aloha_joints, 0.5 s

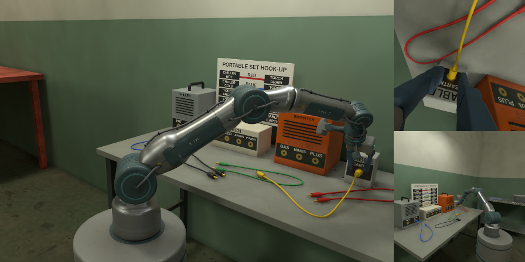R joints 51 51 52 24 57 -53, 604 -574 950, 49 -6 -87, 13 99 1, 33. Torso joints 62. Base. Camera -656 -577 1405, 84 45 -29, 48 -88 2
[0.891, 0.889, 0.902, 0.421, 1.000, -0.923, 0.37, 0.062, 0.000, 0.000, 0.000]

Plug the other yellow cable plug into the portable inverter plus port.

[0.907, 0.700, 1.199, 0.544, 1.074, -1.300, 0.37, 0.062, 0.000, 0.000, 0.000]
